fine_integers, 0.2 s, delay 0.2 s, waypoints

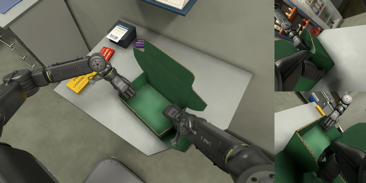R 505 -84 33, 18 -4 -98, 22 98 0, 0, tips 7 26 93, 17 38 90, 6 38 50, -9 36 45, -18 35 43. L 487 151 27, 19 -11 -98, 14 99 -8, 15, tips 16 -37 102, 19 -64 105, 3 -66 104, -11 -79 103, -23 -72 92. Base. Camera 267 -164 751, 32 34 -89, 61 -79 -8
50486,-8403,3304,3217,29390,-276,0,717,2554,9275,1690,3777,8983,573,3837,5000,-869,3622,4512,-1831,3473,4273,48750,15077,2679,1935,29357,-1433,1534,1587,-3691,10182,1908,-6409,10537,346,-6561,10385,-1053,-7851,10298,-2331,-7185,9230,0,0,0

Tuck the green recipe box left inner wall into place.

50141,-8161,1907,3153,29669,-58,0,1726,5216,7389,2063,2303,7466,543,3865,5339,-900,3599,4670,-1749,3376,4350,49030,15041,1879,1883,29470,-1543,34,1814,-6731,8251,1755,-4527,10046,344,-6352,10332,-1051,-7211,10197,-2348,-7186,9223,-5,-6,-2
